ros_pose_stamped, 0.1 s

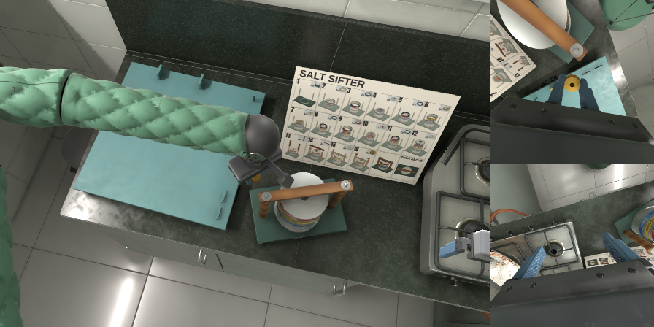R 548 -424 304, 0 0 -100, 0 100 0, 110. L 646 55 230, 0 0 -100, -72 70 0, 27. Camera 333 3 1088, 37 9 -93, 24 -97 0
right_pose: {position: {x: 0.5483, y: -0.4240, z: 0.3041}, orientation: {x: 0.000, y: -1.000, z: 0.000, w: 0.001}}
right_gripper: {position: 0.1100}
left_pose: {position: {x: 0.6460, y: 0.0550, z: 0.2299}, orientation: {x: -0.388, y: 0.922, z: 0.000, w: 0.002}}
left_gripper: {position: 0.0269}

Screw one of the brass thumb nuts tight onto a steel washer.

right_pose: {position: {x: 0.5482, y: -0.4240, z: 0.3038}, orientation: {x: 0.000, y: -1.000, z: 0.000, w: 0.001}}
left_pose: {position: {x: 0.6276, y: 0.0325, z: 0.2416}, orientation: {x: -0.432, y: 0.902, z: 0.001, w: 0.002}}
left_gripper: {position: 0.0167}
